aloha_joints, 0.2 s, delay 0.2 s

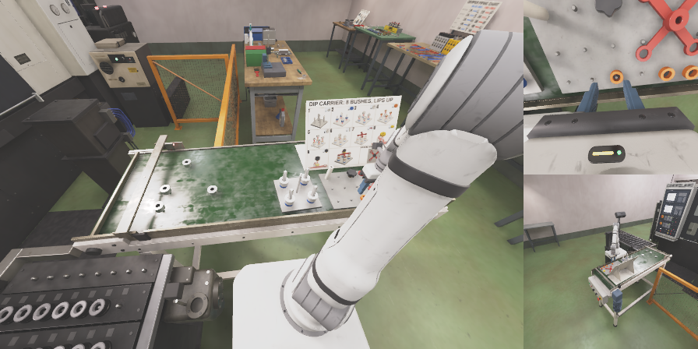R joints 45 12 121 1 47 -44, 356 -294 68, 1 1 -100, -3 -100 -1, 42. Torso joints 517. Base. Head -6 48. Camera 2 141 597, 66 -7 -74, -10 -100 0
[0.788, 0.218, 2.114, 0.016, 0.812, -0.771, 0.38, 0.517, 0.000, 0.000, 0.000, -0.099, 0.839]

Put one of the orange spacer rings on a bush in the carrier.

[0.802, 0.262, 2.099, 0.003, 0.789, -0.760, 0.38, 0.517, 0.000, 0.000, 0.000, -0.099, 0.839]
